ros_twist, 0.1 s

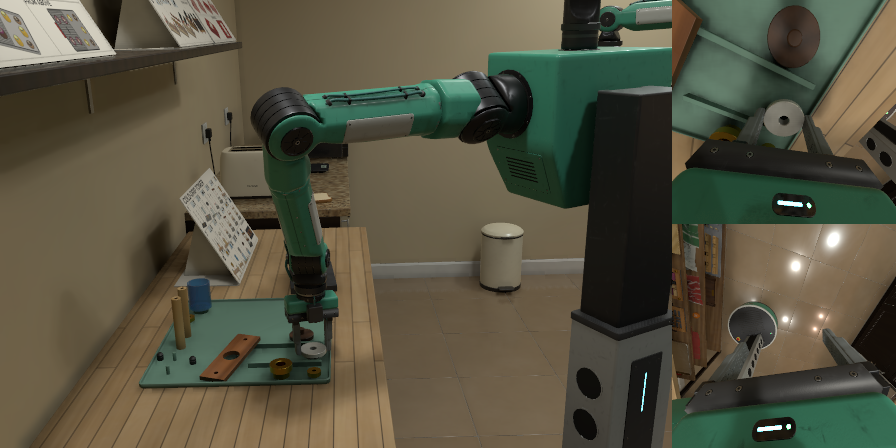R 374 -444 1349, 0 0 -100, 0 -100 0, 110. L 234 546 883, 0 0 -100, -21 -98 0, 56. Camera -974 1066 1555, 86 -42 -29, -44 -90 -3

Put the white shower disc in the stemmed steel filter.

right_twist: {linear: {x: 0.000, y: 0.000, z: 0.000}, angular: {x: 0.00, y: 0.00, z: 0.00}}
right_gripper: {position: 0.110}
left_twist: {linear: {x: 0.031, y: -0.027, z: 0.085}, angular: {x: 0.00, y: 0.00, z: 0.13}}
left_gripper: {position: 0.050}
